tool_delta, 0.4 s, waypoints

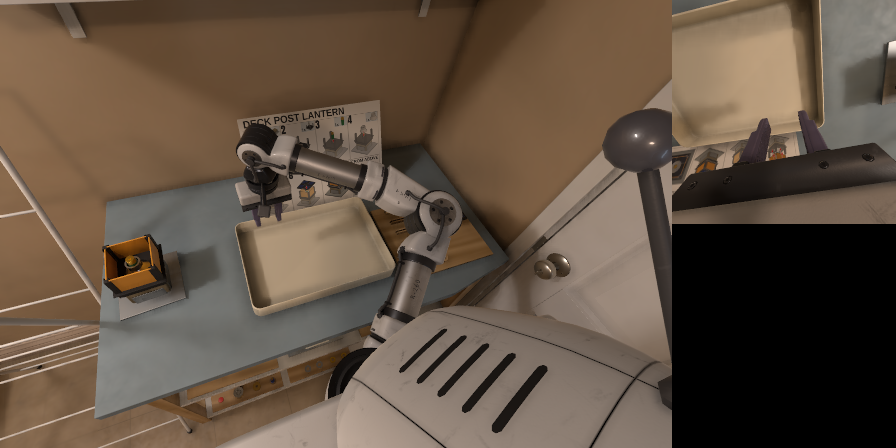R -113 623 472, 0 100 1, -92 0 -39, 40. Base. Camera 789, 7 80 60, 100 -9 0

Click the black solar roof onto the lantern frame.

R510346515500501502500 B500500500
